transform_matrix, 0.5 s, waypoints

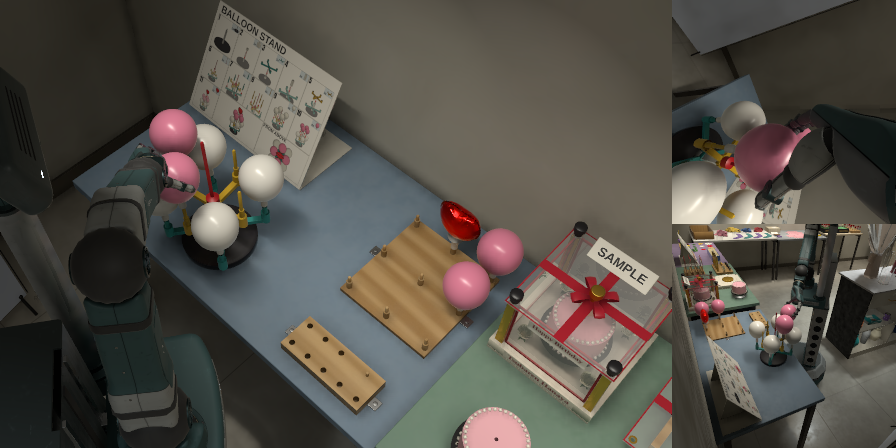R 110 521 340, 49 32 -81, -57 82 -2, 96, tips 11 -10 123, 20 105 124, 4 105 125. Base. Camera 243 -533 1597, 11 57 -82, 98 -18 1
matrix: -0.656 -0.573 0.492 0.110 -0.473 0.820 0.324 0.521 -0.588 -0.020 -0.808 0.340; gripper: 0.096; thumb: 0.011 -0.010 0.123; index: 0.020 0.105 0.124; middle: 0.004 0.105 0.125
base: 0.000 0.000 0.000

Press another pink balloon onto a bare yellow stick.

matrix: -0.656 -0.573 0.491 0.110 -0.472 0.820 0.325 0.520 -0.589 -0.019 -0.808 0.377; thumb: 0.015 -0.012 0.123; index: 0.021 0.106 0.124; middle: 0.004 0.107 0.126
